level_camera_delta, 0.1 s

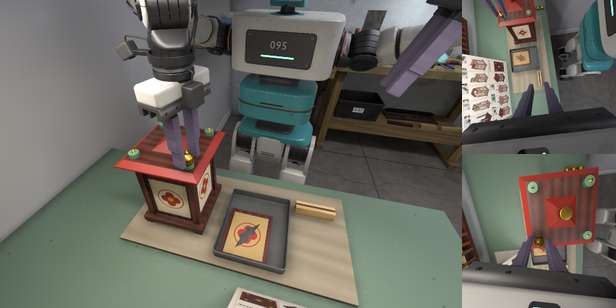R -90 280 344, -1 100 0, 50 0 87, 35. L 297 142 385, -30 95 8, 26 0 97, 28. Base. Camera 552, 0 62 78, 100 -1 0

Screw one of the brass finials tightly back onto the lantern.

R500501500500470500505 L500500500 B500500500
